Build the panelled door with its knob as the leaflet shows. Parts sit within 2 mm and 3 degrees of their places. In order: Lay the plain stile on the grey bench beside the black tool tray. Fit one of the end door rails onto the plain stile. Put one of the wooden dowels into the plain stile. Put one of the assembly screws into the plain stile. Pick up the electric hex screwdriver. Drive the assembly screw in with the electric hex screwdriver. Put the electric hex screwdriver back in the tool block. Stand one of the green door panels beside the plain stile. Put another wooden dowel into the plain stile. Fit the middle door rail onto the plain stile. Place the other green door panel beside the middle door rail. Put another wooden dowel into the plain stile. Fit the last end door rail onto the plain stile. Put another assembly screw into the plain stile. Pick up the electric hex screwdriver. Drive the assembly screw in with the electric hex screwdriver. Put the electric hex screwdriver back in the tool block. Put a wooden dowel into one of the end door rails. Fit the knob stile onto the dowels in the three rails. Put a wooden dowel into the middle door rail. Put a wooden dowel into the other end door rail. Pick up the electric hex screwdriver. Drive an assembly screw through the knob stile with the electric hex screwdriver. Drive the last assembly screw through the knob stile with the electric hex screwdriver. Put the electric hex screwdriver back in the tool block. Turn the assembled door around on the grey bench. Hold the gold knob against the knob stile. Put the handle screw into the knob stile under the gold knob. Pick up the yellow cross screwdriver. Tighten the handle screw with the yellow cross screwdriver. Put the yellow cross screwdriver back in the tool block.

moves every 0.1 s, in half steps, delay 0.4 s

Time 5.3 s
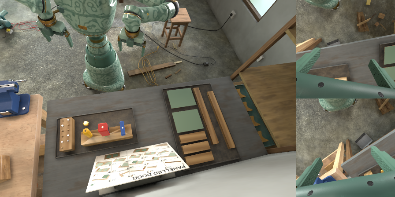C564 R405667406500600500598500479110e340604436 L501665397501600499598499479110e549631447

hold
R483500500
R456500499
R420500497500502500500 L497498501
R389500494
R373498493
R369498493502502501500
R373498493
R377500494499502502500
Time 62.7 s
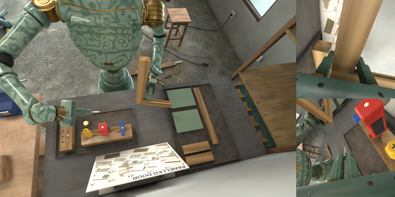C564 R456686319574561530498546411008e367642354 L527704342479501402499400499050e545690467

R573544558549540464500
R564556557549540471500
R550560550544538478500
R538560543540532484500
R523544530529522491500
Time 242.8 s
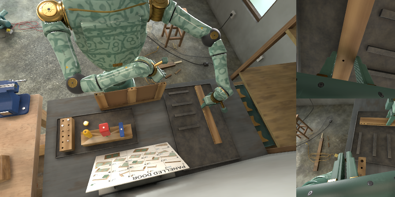C564 R546676373560570537553500415006e444653338 L625725348500600500402500482040e601637408

R500516500
R499518502
R498514499
R497508501
hold
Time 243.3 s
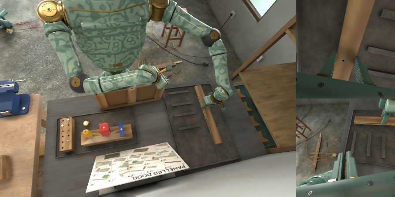C564 R550680366560571537553500415006e447654339 L625725348500600500402500482040e601637408

hold
R497508501
R497512501
R497518501
R497520501
R497522501
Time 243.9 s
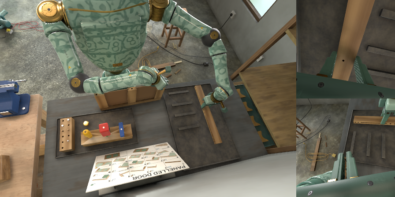C564 R550681366560571537553499415006e446655340 L625725348500600500402500482040e601637408

R497526501
R497528501
R498528499
hold
hold
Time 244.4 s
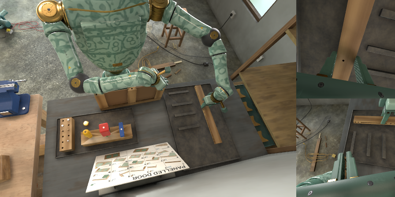C564 R550683366561570537553499415006e446656340 L625725348500600500402500482040e601637408

R497512501
R497502501
R497498501
R497498501499500502516
hold
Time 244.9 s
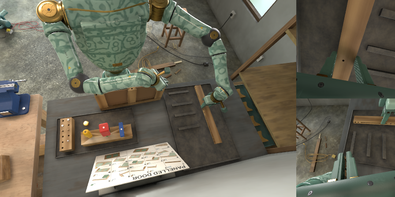C564 R550683366561569538553499415006e446657340 L625725348500600500402500482040e601637408

hold
hold
hold
hold
R494478498
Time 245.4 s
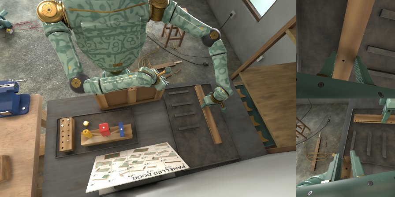C564 R550683366560571537553500415022e446656340 L625725348500600500402500482040e601637408

R487458493
R475446487502502501500
R462448482
R433464467499502502500
R404486455499504502500
R385498446
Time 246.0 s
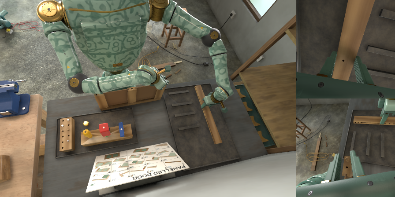C564 R549678365560571537553500415022e445653339 L625725348500600500402500482040e601636408

R381506447500502500500e382514485
R381512447500502500500e380514497
R381516447500502500500e379510505
R381520447500502500500e382504515
R381524447e385504525
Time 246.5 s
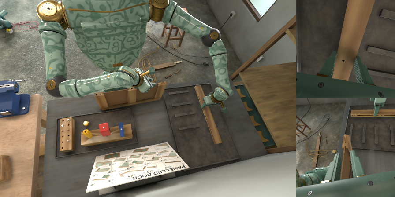C564 R527672354561571535550500413022e427650332 L625725348500600500402500482040e601637408

R381526447498500499500
R383532447499500497500 L499498502
R385536448
R385540446500502500500
R387544449500502500500
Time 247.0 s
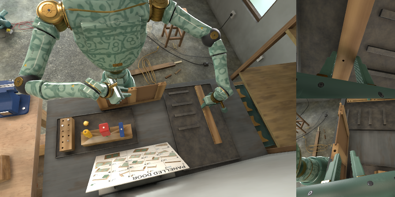C564 R496676340562571533548499412022e395653334 L625725348500600500402500482040e601636408

R387548449
R389550449500500500500
R391554448500502500500
R395558450
R397562450499502502500
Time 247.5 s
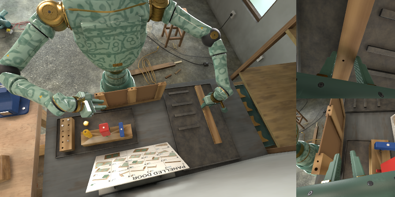C564 R466686326564570532547498412022e371651345 L625725348500600500402500482040e601636408

R399566451501502503500
R405568451501504503500
R419564458501504504500
R435554468
R459536479501502504500
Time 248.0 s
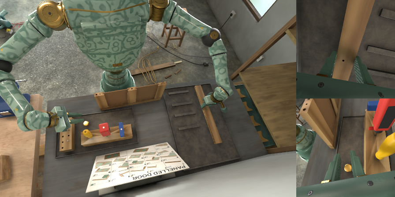C564 R438701313565570531545498411022e361649353 L625725348500600500402500482040e601636408

R477522487
hold
hold
hold
hold
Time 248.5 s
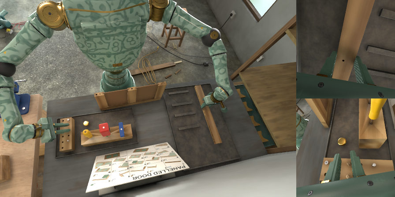C564 R421714304564571531543500410022e363652352 L625725348500600500402500482040e601636408

R499512502
R501524503
R501528503
R500522500498500499500
R500512500
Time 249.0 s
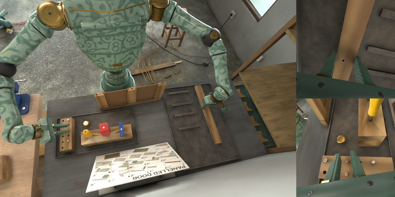C564 R420715303564571530543500410022e364652351 L625725348500600500402500482040e601636408

R499504502
hold
R499500502500500500478
hold
hold
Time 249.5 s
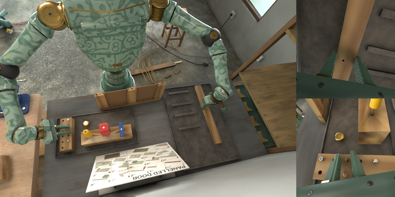C564 R420721303564571530543500410022e366655351 L625725348500600500402500482040e601636408

hold
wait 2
R500478500
R500458500
R501442503
R508436507
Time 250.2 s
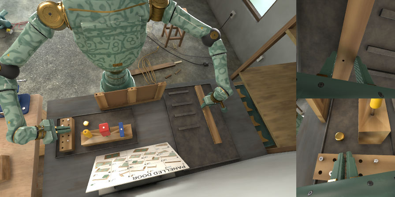C564 R420721303564571530543500410006e366655351 L625725348500600500402500482040e601636408

R531428522502498501500
R554422539
R568420552502498501500
R576420561502498501500
R579424569502496501500
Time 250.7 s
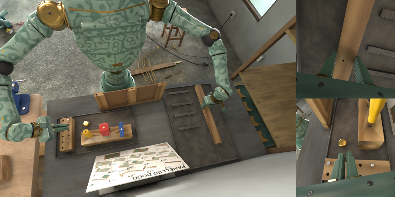C564 R422709304564571530543500410006e362650352 L625725348500600500402500482040e601636408

R583430572503494499500
R585438577503494499500
R586444580503494499500
R588452580500494500500
R592460582500494500500
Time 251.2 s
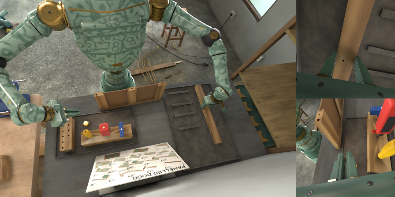C564 R441689319561572532545502411006e358645354 L625725348500600500402500482040e601636408

R596468583501492498500
R598478582501492498500
R602488577499492497500
R604496571499494496500
R604504561499494496500
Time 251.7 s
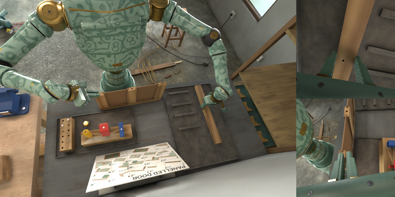C564 R464676340559572536550503413006e364646348 L625725348500600500402500482040e601636408

R596512547499494496500
R572514530
R545510516
R521506506499500497500
hold
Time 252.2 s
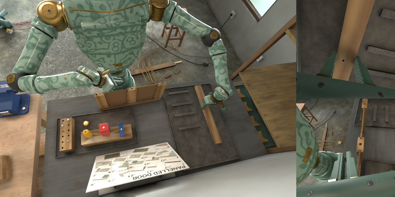C564 R491675358558571540556501417006e387653337 L625725348500600500402500482040e601636408

hold
hold
R508504488
R517510476
R523512470499500502500
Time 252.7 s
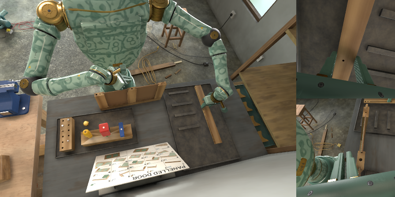C564 R499677361558570540557500418006e398657335 L625725348500600500402500482040e601636408

R523512470
R515512482
R505514493
R498518499
R497518501
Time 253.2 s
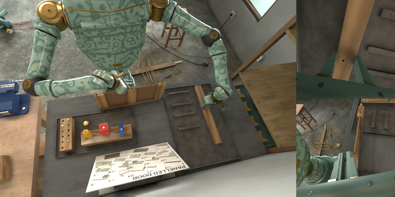C564 R503679356558571540557500418006e400657334 L625725348500600500402500482040e601636408

R497514501
hold
hold
hold
R499514502
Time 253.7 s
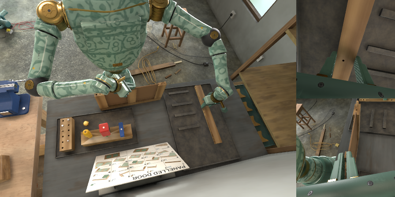C564 R505682355558571540557500418006e402658335 L625725348500600500402500482040e601636408

R499518502
R497520501
R497524501
R497526501
R497528501
R497532501
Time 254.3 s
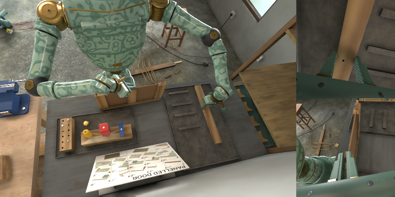C564 R505683355559570540557499418006e402658335 L625725348500600500402500482040e601636408

hold
hold
hold
R497512501
R497502501
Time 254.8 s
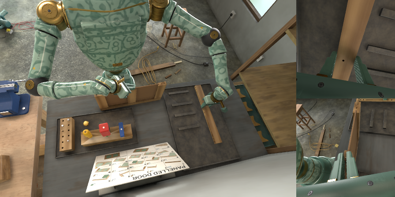C564 R505685355559570540557499418006e401659336 L625725348500600500402500482040e601636408

R497500501
R497500501499500502516
hold
hold
R500498500
hold
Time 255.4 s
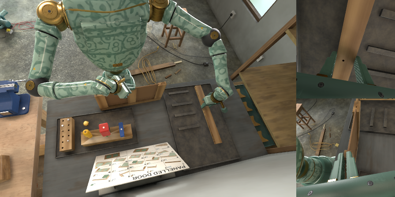C564 R505685355558570540557500418011e401659335 L625725348500600500402500482040e601637408

hold
hold
R494482498
R489462494
R481448489
R472448484
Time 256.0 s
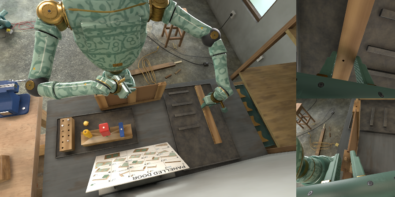C564 R504685355558571540557500418022e402659335 L625725348500600500402500482040e601636408

R448464468502502501500
R422484451504504501500
R405500438
R400510436504502501500
R400518436
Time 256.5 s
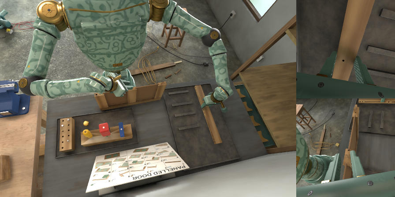C564 R500675351558571540557500418022e399654333 L625725348500600500402500482040e601636408

R399524438
R398532440
R400540441500502500500
R401548443
R403552446
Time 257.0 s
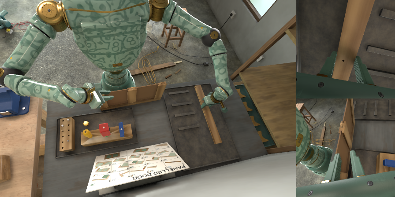C564 R475676335559570540554503416022e378649339 L625725348500600500402500482040e601636408

R404556448
R406560449498502499500
R409564452
R410568455497504501500
R410570455497504503500
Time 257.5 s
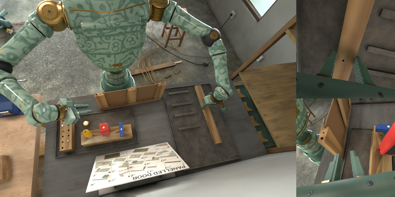C564 R449687320560570540554502416022e365646348 L625725348500600500402500482040e601636408

R413572458497504503500
R425564467497504501500
R442554473497504501500
R462538482499504502500
R478522490499502502500
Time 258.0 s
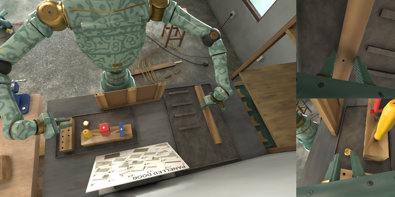C564 R425705307561570537551501414022e362648351 L625725348500600500402500482040e601636408

R491510497
hold
hold
hold
R498512499
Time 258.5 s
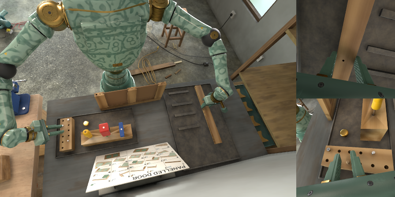C564 R413715302562570535549500413022e365651349 L625725348500600500402500482040e601636408

R498524499
R499526502
R499522502
R499512502
hold
hold
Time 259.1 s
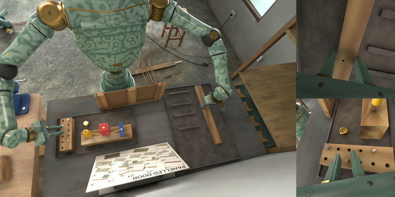C564 R413719302562571535549500413022e367653349 L625725348500600500402500482040e601636408

R500500500500500500478
hold
hold
hold
hold
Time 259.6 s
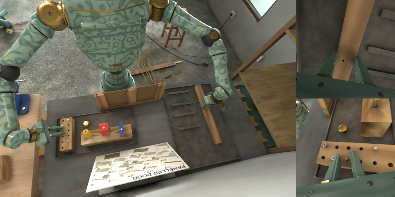C564 R413721302562571534549500413022e368654349 L625725348500600500402500482040e601636408

hold
R499478502
R501456503
R502442505
R509438512498500499500
R524432534497498497500
R543428558498494495500
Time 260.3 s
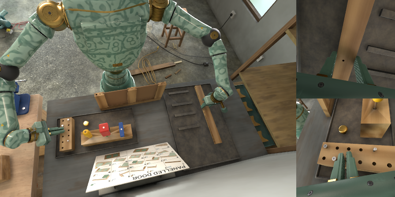C564 R413718302562571534549500413006e367653349 L625725348500600500402500482040e601636408

R555428577499494496500
R562428588499494496500
R565430591501496498500
R566434594502496501500
R566440596506498502500
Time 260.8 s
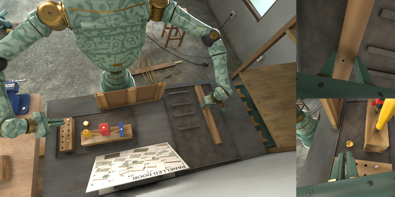C564 R419701310562571534551498414006e358646354 L625725348500600500402500482040e601636408

R569446597505498504500
R573454592505498504500
R577462583505496504500
R568474558503496499500
R553484530498494495500
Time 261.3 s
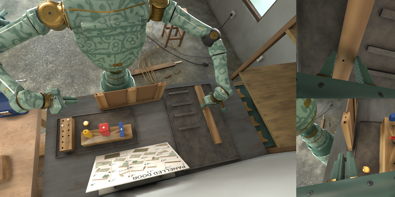C564 R437684335560571537553500415006e350639362 L625725348500600500402500482040e601636408

R530494511e515506482
hold
hold
hold
R509502486
